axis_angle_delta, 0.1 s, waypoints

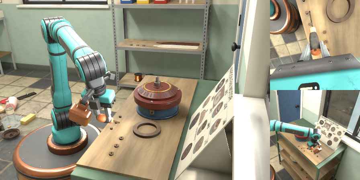R 519 -508 120, 3 23 -97, 99 -12 0, 32. Base. Camera 832 -1323 620, -21 89 -41, 98 21 -4

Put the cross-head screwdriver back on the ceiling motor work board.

position: -0.2 -1.9 -3.9; rotation: -0.99 0.14 -0.01 4.4; gripper: 0.0
base: 0.0 0.0 0.0
